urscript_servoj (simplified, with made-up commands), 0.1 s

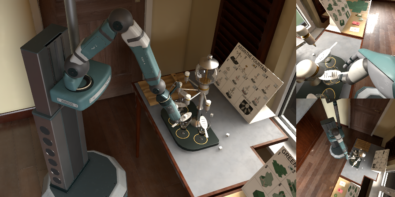R joints -12 32 126 -6 77, 539 139 197, 13 63 -77, 60 -67 -45, 14, tips 16 27 124, 15 67 125, 7 43 74. Torso joints 706. Base. Camera 837 -1051 1415, -27 69 -67, 92 40 4
servoj([-0.2103, 0.5665, 2.1920, -0.1106, 1.3455])
rq_move(219)
set_thumb([0.016, 0.027, 0.124])
set_index([0.015, 0.067, 0.125])
set_middle([0.007, 0.043, 0.074])
set_torso([0.706])
set_base([0.000, 0.000, 0.0000])

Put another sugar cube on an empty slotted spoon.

servoj([-0.2091, 0.5696, 2.1888, -0.1111, 1.3432])
rq_move(218)
set_thumb([0.016, 0.026, 0.124])
set_base([0.002, 0.000, 0.0056])
